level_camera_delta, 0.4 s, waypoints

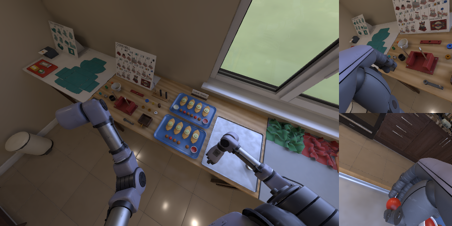R 295 842 99, 0 100 0, -68 0 -73, 21, tips 16 27 124, 22 62 125, 5 64 125, -12 41 61, -27 39 55. L -340 523 270, 0 100 0, 42 0 -91, 96, tips 15 12 123, 26 -105 124, 5 -106 125, -16 -106 122, -40 -102 103. Base. Camera 913, 0 88 48, 100 0 0

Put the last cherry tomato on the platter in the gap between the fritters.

R357503582500500500485t500504499i500498500m500498499r500500500l500500500 L500500500
